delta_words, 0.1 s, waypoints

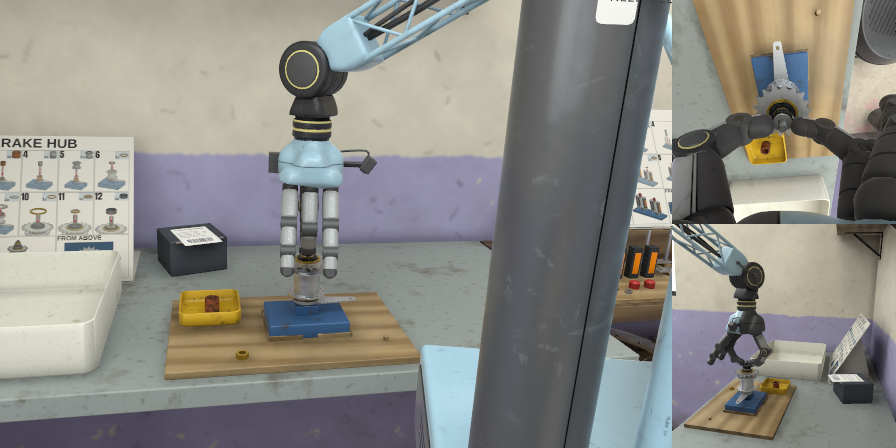R -32 303 925, 0 100 0, 6 0 -100, 17, tips 0 -23 158, 30 114 166, 0 18 161, -30 115 164. Camera 453, 1 27 96, 100 -4 0

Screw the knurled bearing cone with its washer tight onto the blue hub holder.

R left 1 cw 25 close 15t500514492i500492505m500478486r500492505
